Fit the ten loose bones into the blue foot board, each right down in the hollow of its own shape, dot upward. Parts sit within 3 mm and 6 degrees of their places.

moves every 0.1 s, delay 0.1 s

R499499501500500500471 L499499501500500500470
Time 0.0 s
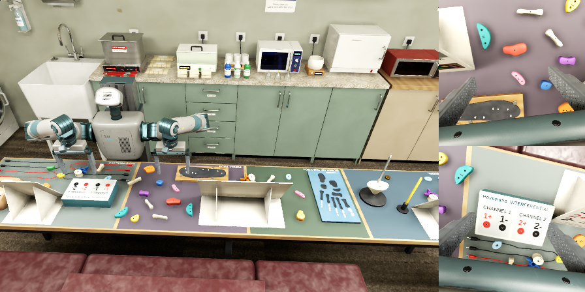C537 R334736507500600500400500498128e273707552 L442744515500600500400500498128e471715585

R494502505500502500500 L493501504
R487506511500506500460e479495506 L483504509500501500460e499494505
R476511520500512500471e461487515 L468508517500501500470e498486512
R465515529500517500460e449479526 L455510524500501500460e496482514
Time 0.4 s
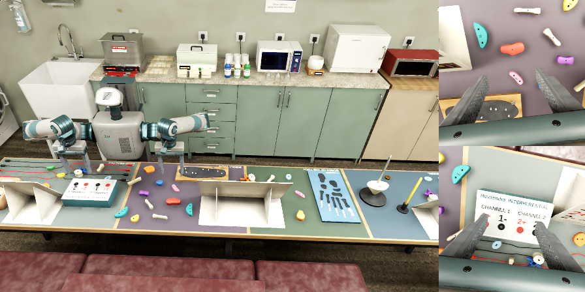C537 R332738508500600500400500502072e270707552 L439745516500600500400500499071e471714586

R458519535500520499470e441481530 L446513529500501500469e496486510
R455522538500522499500e439489529 L442516531e495491504
R455524538501523499500e441497526 L441518531500502500500e493493499
R455524538501523500500 L440518531e490492496
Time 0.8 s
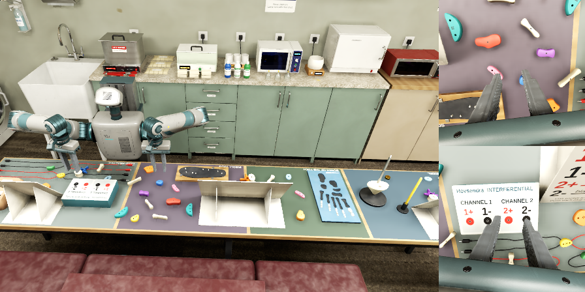C537 R316746521500600499404500529040e245700564 L419751527501600500400501500037e469708590

R454524538501523500500 L440517531500502501500e486490494
R454523539500523500500 L439516532e483489492
R454523539501523499500 L440516532500502501500e480488490
R455522538501523499500 L439517532e476486488
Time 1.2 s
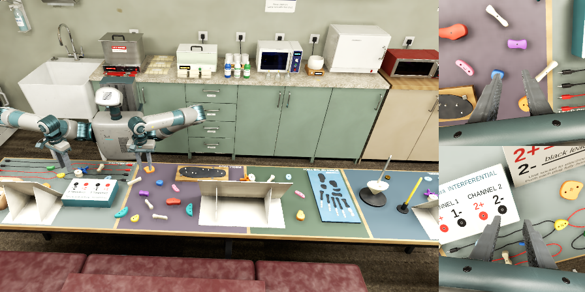C537 R302753532500600499414500552040e231701571 L400756536501600499400501502037e466705589

R455523538501523500500 L439517531501502501500e472485487
R455523538501523500500 L440518531501502501500e468484486
R455523539500523500500 L440517531e465484485
R455523539500523500500 L440517532500502501500e461484485
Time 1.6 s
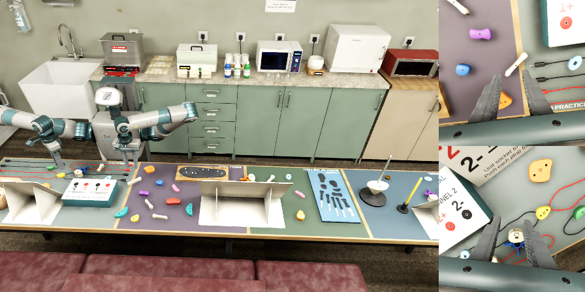C537 R284762547501600499435501576040e209706586 L377763547501600500400501504037e453698584

R455523539501523500500 L439517532e457484485
R455523538501523500500 L440518531500502501500e453484485
R455523538501523500500 L440517531e450484485
R456523538501522501500 L440517531500502501500e447485486
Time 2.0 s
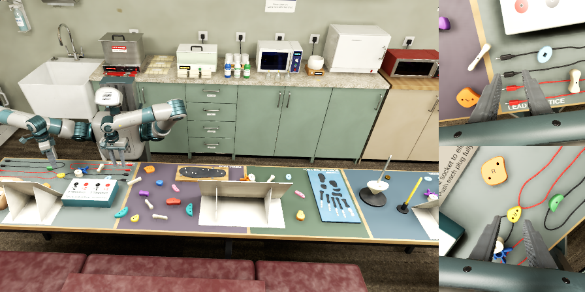C537 R268771559501600499458501591040e194715600 L356770558501600500400501506037e437691579

R459522535501521501500 L440517532500502501500e444487488
R464519531501519501500 L440518531e441489490
R473514524500514500500 L444517529501502502500e443491493
R482509518500510501500 L451514526e449494495
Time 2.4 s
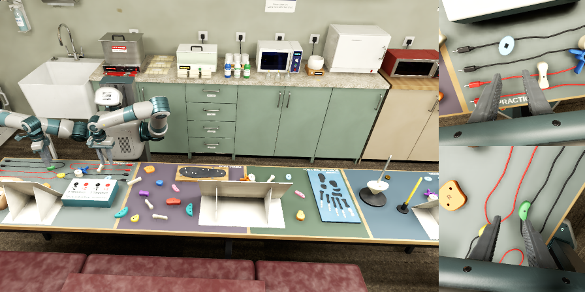C537 R256778569501600500478500598040e185725610 L338775567501600499400501507037e422687577

R490505510 L462510520
R496501505 L474507514500501501500
R500500502501501500500 L485504508
R501499501
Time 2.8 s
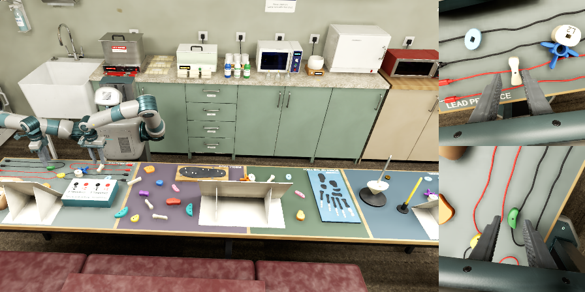C537 R252780573500600500485500599040e181731614 L325779573501600500400501509037e407685575

hold
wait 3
L501499501
R501498502 L502498502
hold
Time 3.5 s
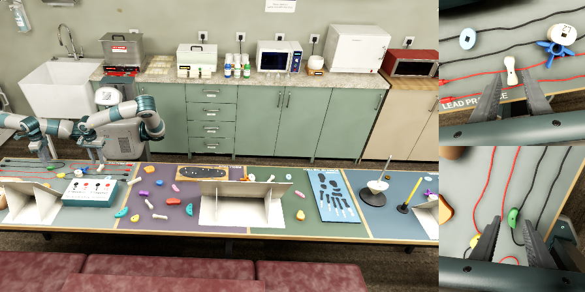C537 R252780573500600500485500599040e181731614 L324779573500600500400500509037e405685575

hold
hold
R501500501 L501501501
R502508501499499500500 L501509500
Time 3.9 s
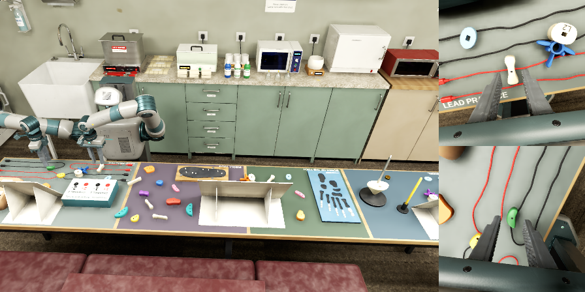C537 R252779573500600500485500599040e181731614 L324779574500600500400500509037e405685575

R503516501499498500500 L502517500500499500500
R503522501500497500500 L502524500
R502523501 L501524501
R501518501 L501519501
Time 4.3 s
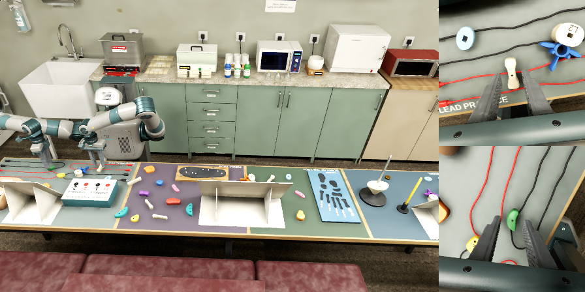C537 R253786573500600500482500598040e180734613 L325786574501600500400501508037e403687573

R501512501 L501512501
hold
L501502501
hold
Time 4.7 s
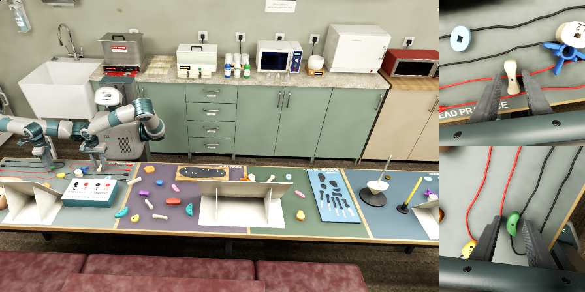C537 R253789573500600500482500598040e179736613 L325789574500600500400500508037e402688572

R501499501500500500460 L501499500500499500464
L501499501
hold
hold
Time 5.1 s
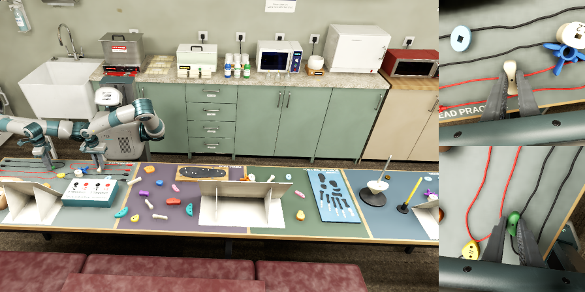C537 R253789573501600500482500598019e179736613 L325790574500600500400500508016e402688572

R501498501 L500498501
R501493501 L500493500e501497504
R501486501 L500486500
R501477501 L501477501
R500472501e504486503 L501472502
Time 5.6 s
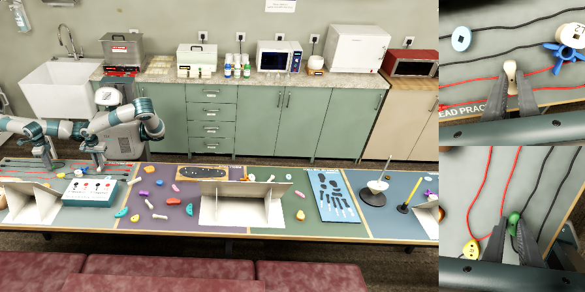C537 R253788573501600500482500598019e180735613 L325788573501600500400501508016e403687573

R501474501 L501474501
R501480501 L501481501
R501489501 L501489500
hold
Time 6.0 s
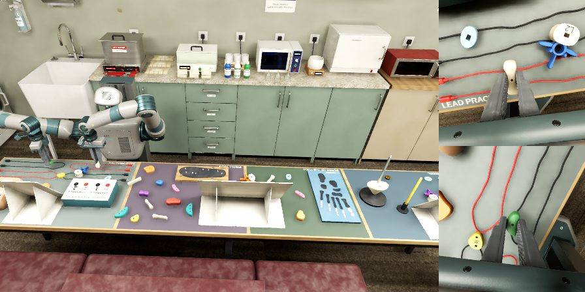C537 R253779573501600500482500598019e181731614 L325779574500600500400500508016e405685575

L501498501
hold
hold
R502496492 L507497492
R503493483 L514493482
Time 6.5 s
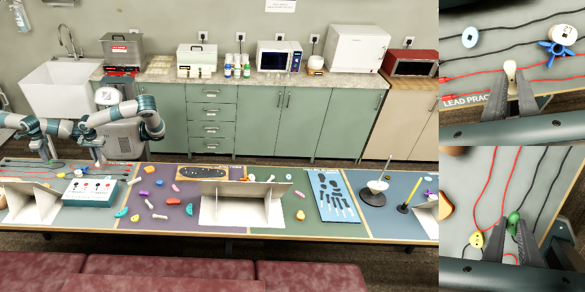C537 R253778573501600500482500598019e181730614 L325778574500600500400500508016e405685576

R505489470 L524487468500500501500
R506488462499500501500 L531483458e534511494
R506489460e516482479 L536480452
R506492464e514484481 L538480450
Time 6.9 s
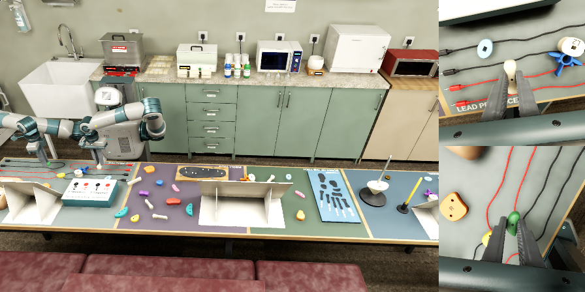C537 R254775562500600501482499598019e186725607 L333774562499600501400499508008e417689573

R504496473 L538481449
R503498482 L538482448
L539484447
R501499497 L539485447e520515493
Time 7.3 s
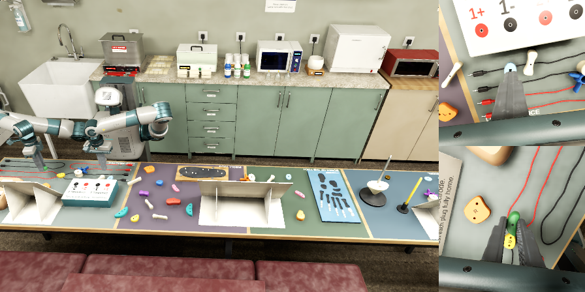C537 R255774553500600500482500598019e189722603 L346768544499600501400499508000e428694571

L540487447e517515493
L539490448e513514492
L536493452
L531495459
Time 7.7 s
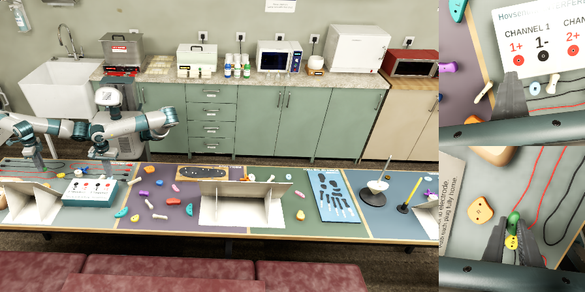C537 R255774553500600500482500598019e189722603 L360763526499600501400499508000e434699568

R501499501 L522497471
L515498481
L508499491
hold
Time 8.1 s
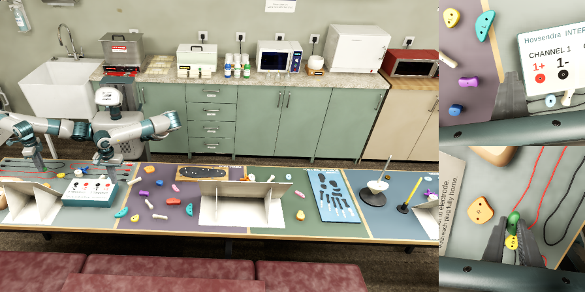C537 R255774553500600500482500598019e189722603 L367763516499600501400499508000e435702567

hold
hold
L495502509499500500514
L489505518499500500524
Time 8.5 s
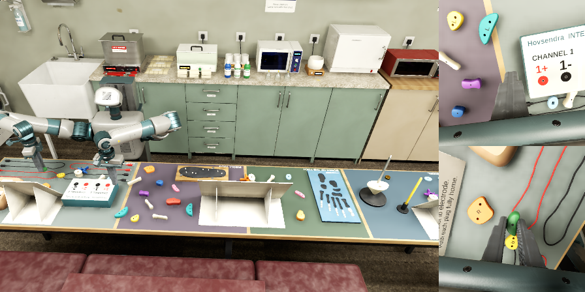C537 R255774553500600500482500598019e189722603 L368763515500600500400500508002e435702566

L481508531e496493505
L477511541500500500513e495490507
L473513548e493489507
L472515550501501500500e491490506
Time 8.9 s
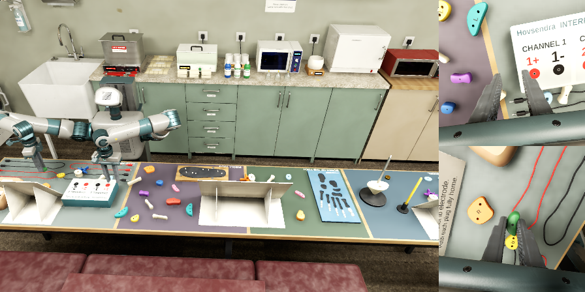C537 R255774553500600500482500598019e189722603 L361766526500600499400500508037e434699569

L470517549501505501500e487492502
L468518547501509501500
L463518543500514501500
L459518537500516500500
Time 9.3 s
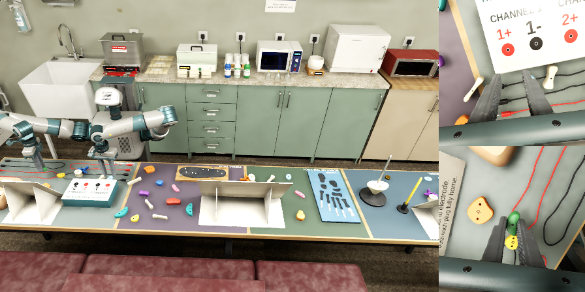C537 R255774553500600500482500598019e189722603 L350772542500600499401500514037e428696569

L459517527501516500500
L462515517501513500500
L471511508501510501500e473504489
L480507503500506501500e481503493
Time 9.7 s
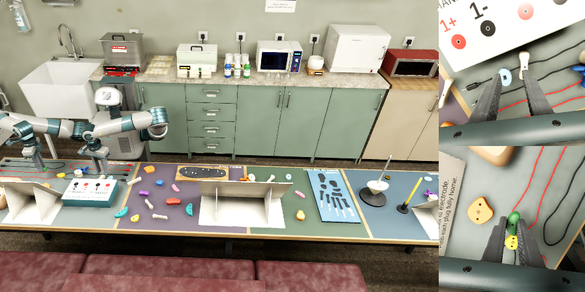C537 R255774553500600500482500598019e189722603 L335778550501600500405501532037e417696565

L490502501500503501500
hold
hold
hold
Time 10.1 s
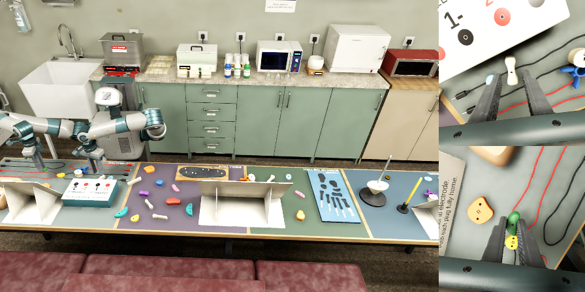C537 R256774553500600500482500598019e189722603 L332779551500600500406500535037e414697564

L502508500500501500494
L502517500
L502524500
L501524501
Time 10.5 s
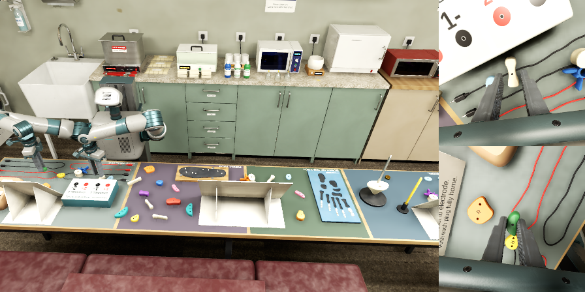C537 R255774553500600500482500598019e189722603 L332784550500600500407500536031e414699562

L501519501
L501512501
L501506501
hold
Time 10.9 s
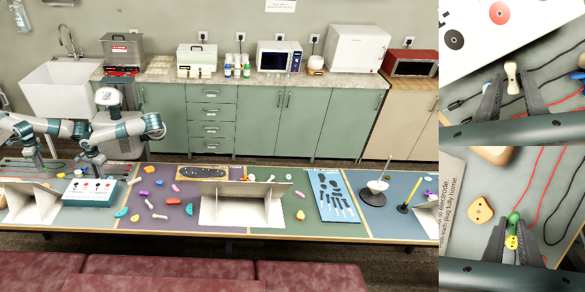C537 R255774553500600500482500598019e189722603 L332789550500600500407500536031e414701560

hold
L501499501500500500469
hold
hold
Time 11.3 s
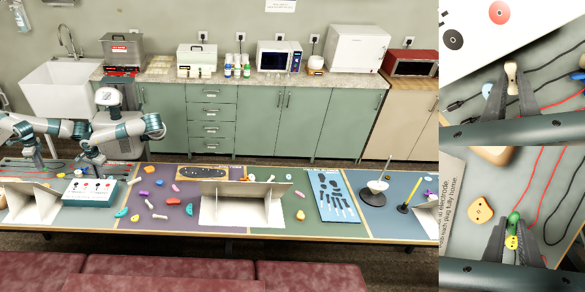C537 R255774553500600500482500598019e189722603 L332790550500600500407500536016e413701560

hold
L501498501
L501492501
L501485501e501493506
L501477501
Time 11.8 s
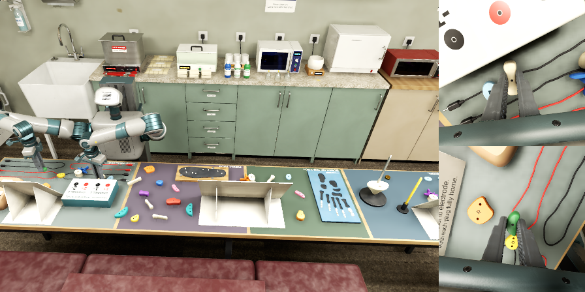C537 R255774553500600500482500598019e189722603 L332788550500600500407500536016e414700561

L501473501
L500475501
L500480501
hold
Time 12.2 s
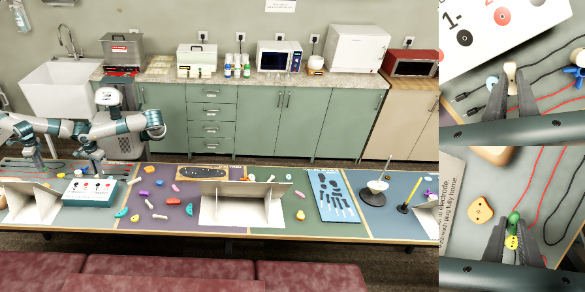C537 R255774553500600500482500598019e189722603 L332779551500600500407500536016e414697564

hold
L501498501
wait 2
L505489497
L509478492
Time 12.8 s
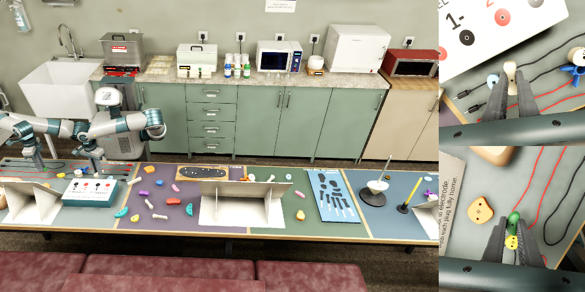C537 R255774553500600500482500598019e189722603 L332778551500600500407500536016e415697564

L516463485e515494509
L522454479e517494511
L529451472e520496510
L535455467e521500506
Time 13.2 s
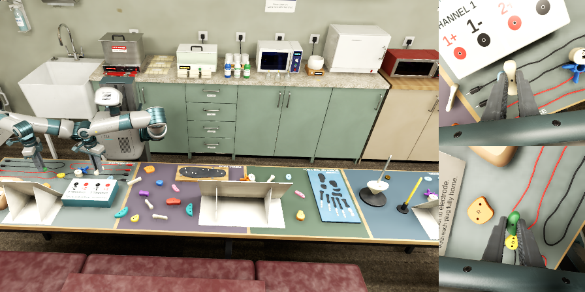C537 R255774553500600500482500598019e189722603 L336768546500600500407500536016e419695567

L541466461499500500500e522505502
L545479457e523510498
L546496455e523517493
L545510455e523521490
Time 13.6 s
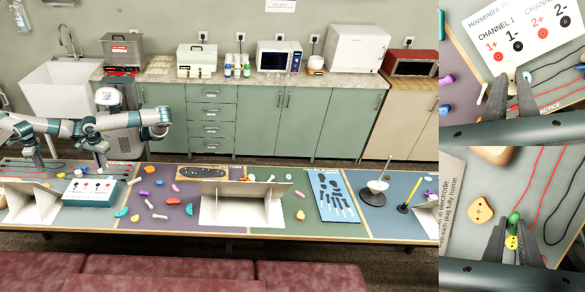C537 R255774553500600500482500598019e189722603 L351755531499600500407499536016e429698568

L540519460e520522489
L534521467e517519490
L524516478
L516509486
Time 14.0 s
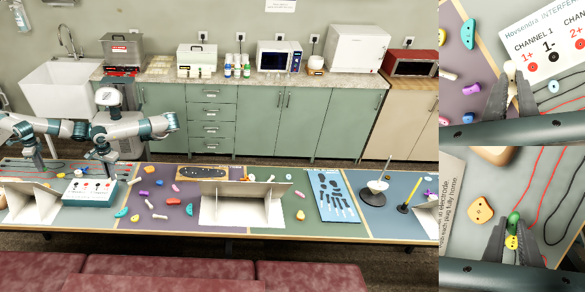C537 R256774552500600500482500598019e189722603 L365761518500600500407500536016e436704565

L509504492
hold
hold
hold
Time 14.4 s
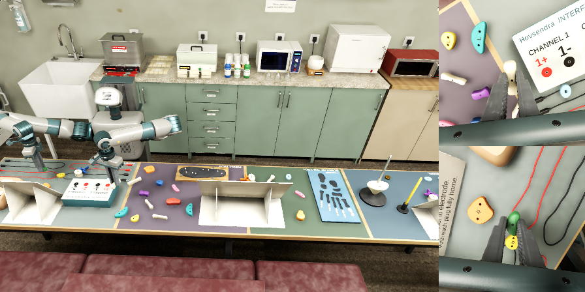C537 R255774553500600500482500598019e189722603 L368763515500600500407500536016e437706564

hold
R501496501 L501496502
R501492501e501492499 L501491502e499494499
R501485501e501486499 L501485501e499487499
R501479501e501479499 L501480501e499480498
